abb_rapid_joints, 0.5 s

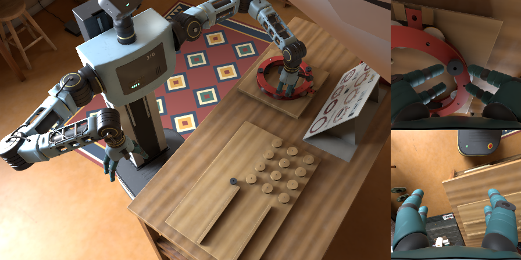R joints 89 72 -69 133 103 -104 -28, 355 -241 214, 0 0 -100, 0 100 0, 112, tips 19 -66 131, 19 66 131, -19 66 131, -19 -66 131. L joints 20 93 -34 100 90 -76 122, 402 492 57, -1 1 -100, 38 -92 -1, 34, tips 19 25 109, 19 -25 110, -19 -24 109, -19 25 109. Torso joints 639. Base. Camera 1030 -386 1248, -49 31 -81, 62 78 -7
T_ROB_R: MoveAbsJ [88.6,71.8,-69.1,132.9,102.6,-104.3,-27.5], vmax, fine, tool0;
T_ROB_R: g_MoveTo 111.7;
T_ROB_R: Set_thumb [18.6,-65.9,131.1];
T_ROB_R: Set_index [18.6,65.7,131.2];
T_ROB_R: Set_middle [-18.6,65.7,131.2];
T_ROB_R: Set_ring [-18.6,-65.7,131.2];
T_ROB_L: MoveAbsJ [20.3,92.6,-33.5,100.5,89.5,-76.2,121.9], vmax, fine, tool0;
T_ROB_L: g_MoveTo 34.4;
T_ROB_L: Set_thumb [18.7,25.1,109.4];
T_ROB_L: Set_index [18.6,-25.5,109.9];
T_ROB_L: Set_middle [-18.6,-24.4,109.4];
T_ROB_L: Set_ring [-18.6,24.7,109.2];
Set_torso [639.1];
Set_base [0.0,0.0,0.0];

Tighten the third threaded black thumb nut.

T_ROB_R: MoveAbsJ [88.6,71.9,-69.1,132.9,102.6,-104.2,-27.5], vmax, fine, tool0;
T_ROB_R: Set_thumb [18.6,-65.8,131.2];
T_ROB_L: MoveAbsJ [20.9,88.2,-31.5,99.7,86.3,-80.0,165.5], vmax, fine, tool0;
T_ROB_L: g_MoveTo 34.1;
T_ROB_L: Set_thumb [18.7,25.5,109.3];
T_ROB_L: Set_index [18.6,-25.3,109.8];
T_ROB_L: Set_middle [-18.6,-23.9,109.3];
T_ROB_L: Set_ring [-18.6,25.2,109.6];
Set_base [-0.1,-0.1,0.0];
